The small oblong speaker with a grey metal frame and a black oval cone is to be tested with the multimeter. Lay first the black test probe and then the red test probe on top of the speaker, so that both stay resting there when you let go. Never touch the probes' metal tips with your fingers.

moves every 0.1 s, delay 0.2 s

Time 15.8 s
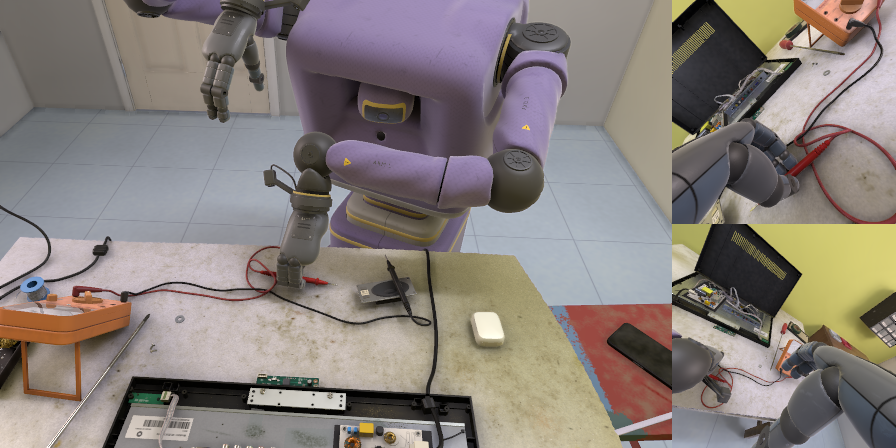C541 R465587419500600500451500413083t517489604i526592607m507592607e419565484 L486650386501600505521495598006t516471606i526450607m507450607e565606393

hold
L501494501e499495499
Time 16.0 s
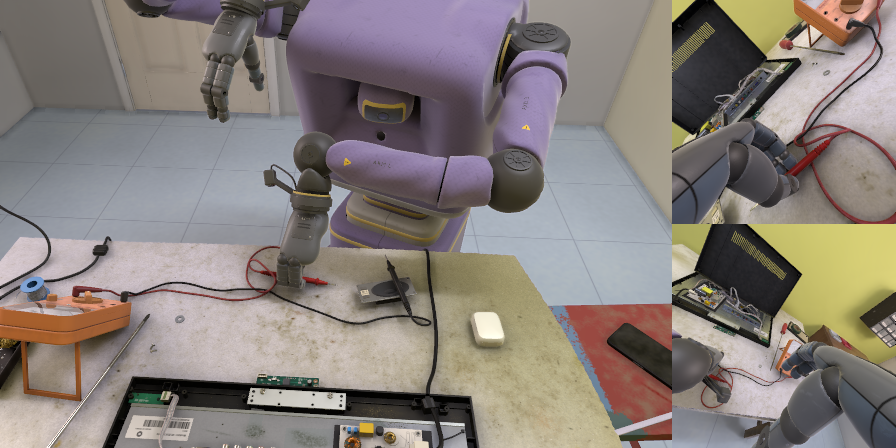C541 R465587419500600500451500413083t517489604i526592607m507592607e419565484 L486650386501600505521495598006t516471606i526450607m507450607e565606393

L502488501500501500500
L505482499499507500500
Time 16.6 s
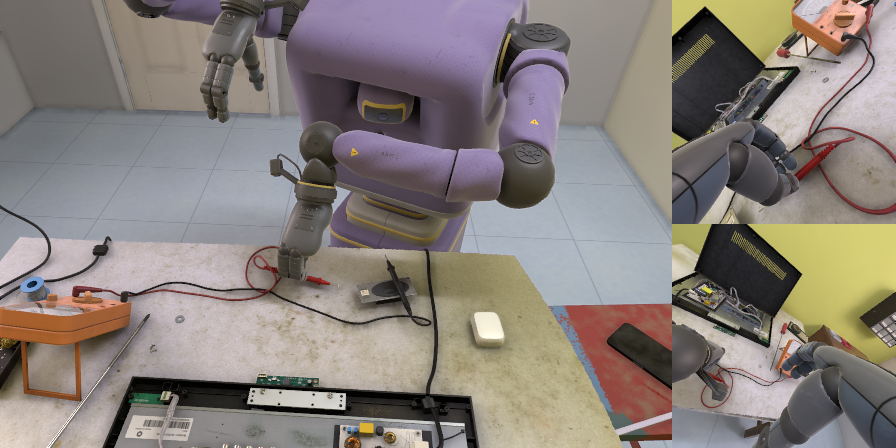C541 R465587419500600500451500413083t517489604i526592607m507592607e419565484 L488643385502600504533496594000t517468605i526452606m507452606e571601390

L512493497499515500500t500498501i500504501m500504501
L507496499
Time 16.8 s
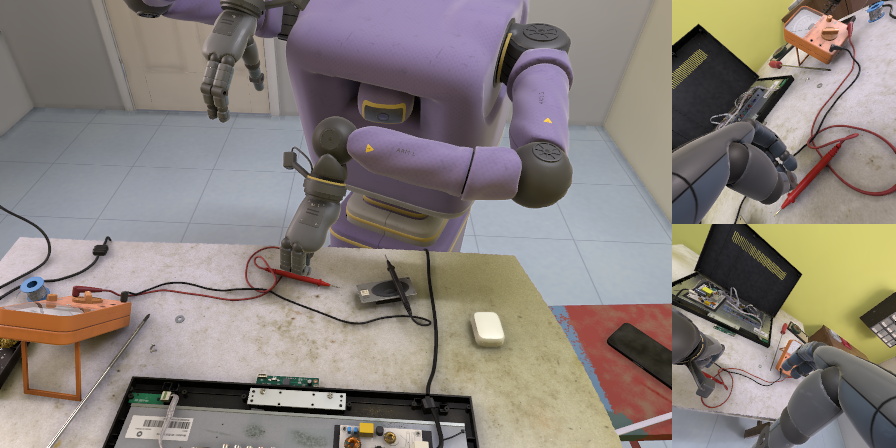C541 R465587419500600500451500413083t517489604i526592607m507592607e419565484 L490641385502600504547496588000t517466605i526452606m507452606e576600388

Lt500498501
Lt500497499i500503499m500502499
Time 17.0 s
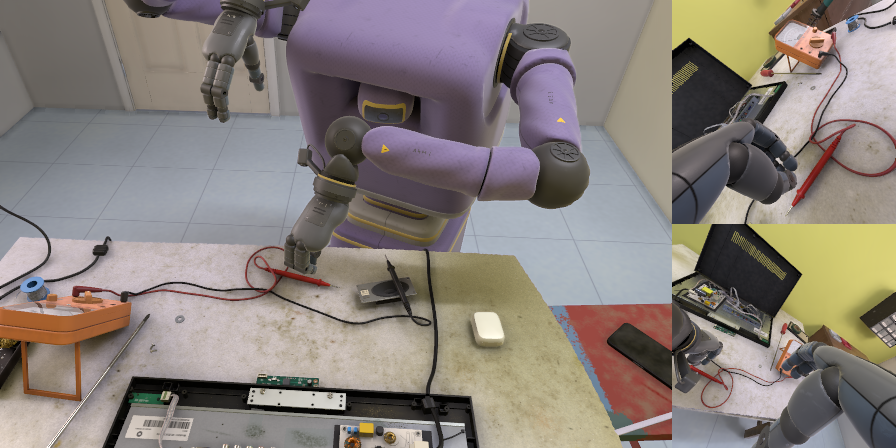C541 R465587419500600500451500413083t517489604i526592607m507592607e419565484 L493640384502600503555497583000t517466605i526454607m507454607e579600388

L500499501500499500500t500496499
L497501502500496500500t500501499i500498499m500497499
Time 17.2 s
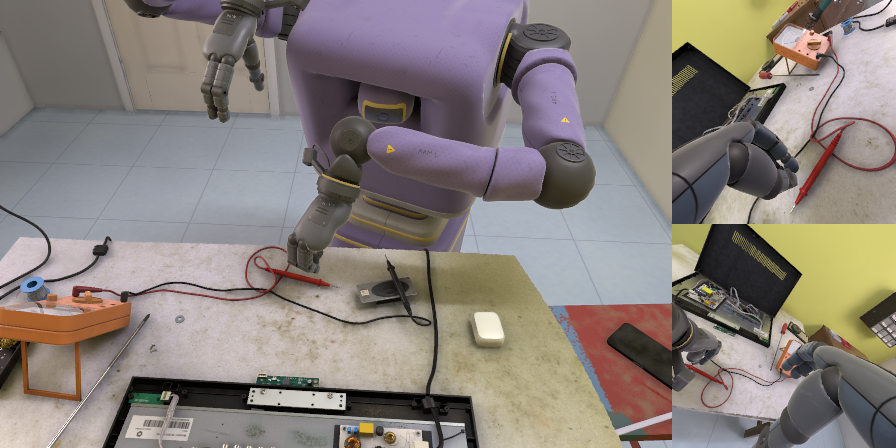C541 R465587419500600500451500413083t517489604i526592607m507592607e419565484 L492640384502600503555497583000t517466606i526455607m507455607e579600388

L493504503500491500500t500507500i500492500m500491500
L489508505501486500500t500511500i500489500m500489500
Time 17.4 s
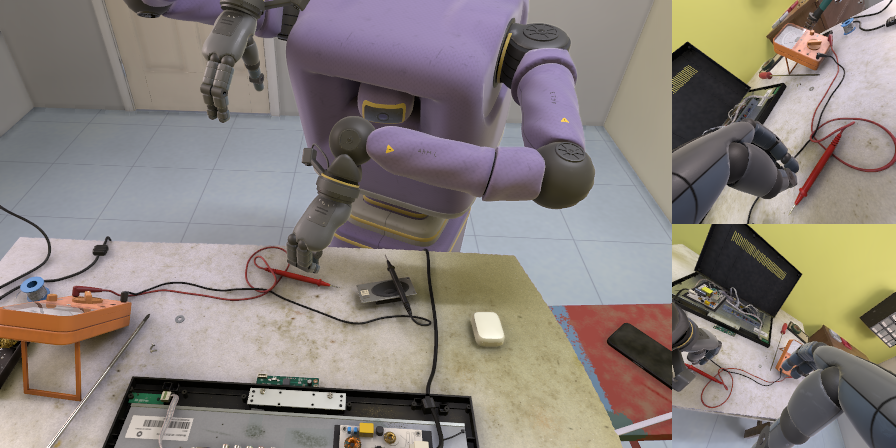C541 R465587419500600500451500413083t517489604i526592607m507592607e419565484 L492640384502600503554497584000t517465606i526456607m507456607e578600388

L488509506501484500500i500491500m500491500
L490507505501487500500
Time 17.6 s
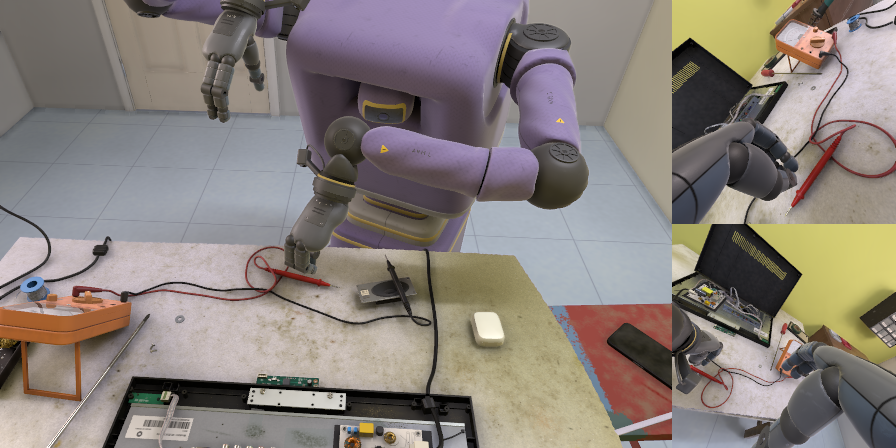C541 R465587419500600500451500413083t517489604i526592607m507592607e419565484 L489642385502600504544496589006t517470606i526449607m507449607e574601389

L493504504500491500500
L497501502500495500500
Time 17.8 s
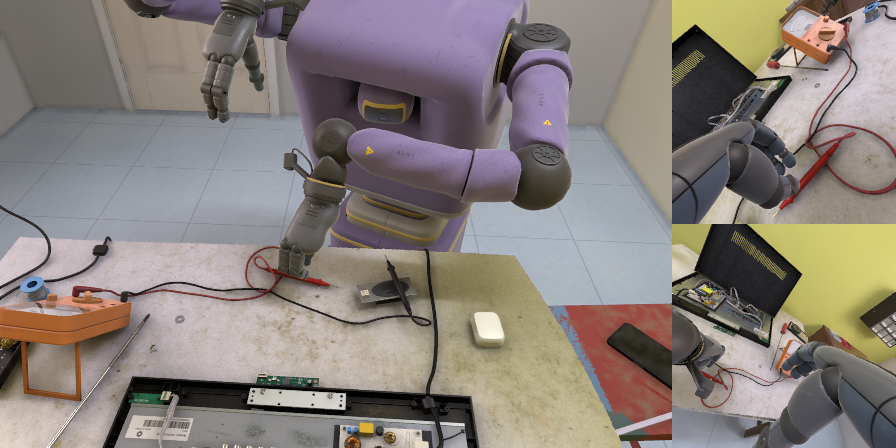C541 R465587419500600500451500413083t517489604i526592607m507592607e419565484 L487644386502600504537495593014t517474606i526445607m507445607e569603390

hold
hold
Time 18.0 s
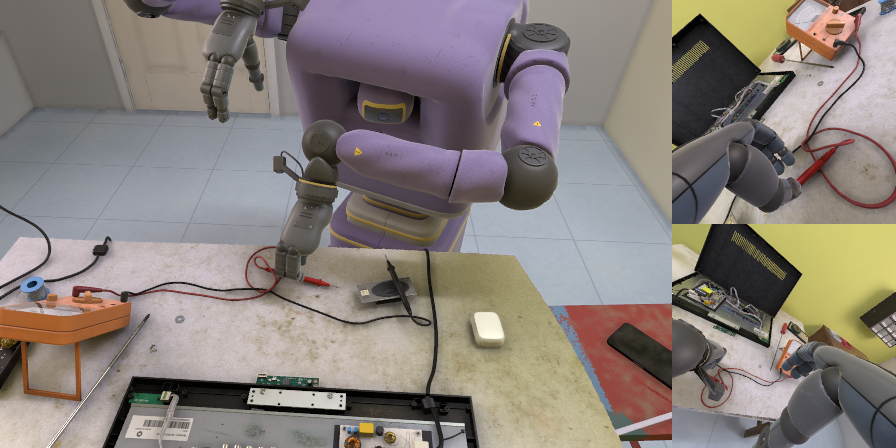C541 R465587419500600500451500413083t517489604i526592607m507592607e419565484 L486645386502600505531495595016t517476606i526444606m507444606e568603391

L501503501
L501508500
